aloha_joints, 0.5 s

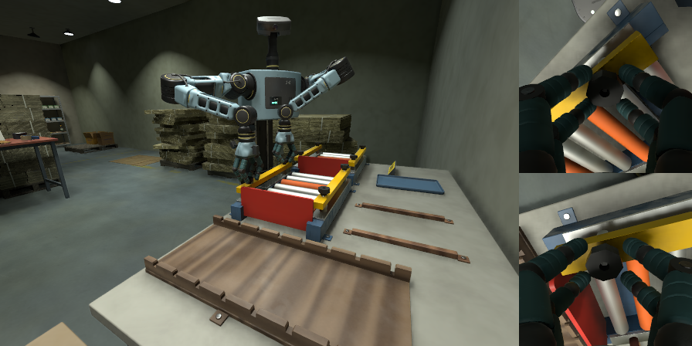R joints 19 89 -41 126 -104 72 119, 342 -353 123, 0 1 -100, -17 99 1, 31, tips 19 -24 131, 19 24 131, -19 23 131, -19 -23 131. L joints 104 -10 -118 118 -91 56 -164, 214 -64 123, -1 0 -100, 32 95 0, 23, tips 19 19 131, 19 -20 131, -19 -17 130, -19 19 130. Torso joints 879. Base. Camera 1033 -791 379, -78 55 -28, 58 81 -3
[1.819, -0.170, -2.062, 2.055, -1.591, 0.984, -2.867, 0.20, 0.019, 0.019, 0.131, 0.019, -0.020, 0.131, -0.019, -0.017, 0.130, -0.019, 0.019, 0.130, 0.324, 1.554, -0.719, 2.197, -1.817, 1.260, 2.073, 0.28, 0.019, -0.024, 0.131, 0.019, 0.024, 0.131, -0.019, 0.023, 0.131, -0.019, -0.023, 0.131, 0.879, 0.000, 0.000, 0.000]

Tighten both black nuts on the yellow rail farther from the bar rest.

[1.820, -0.168, -2.060, 2.055, -1.587, 0.984, -2.869, 0.28, 0.019, 0.024, 0.131, 0.019, -0.024, 0.131, -0.019, -0.024, 0.131, -0.019, 0.023, 0.131, 0.324, 1.554, -0.719, 2.196, -1.816, 1.260, 2.072, 0.28, 0.019, -0.024, 0.131, 0.019, 0.023, 0.131, -0.019, 0.023, 0.131, -0.019, -0.024, 0.131, 0.879, 0.000, 0.000, 0.000]
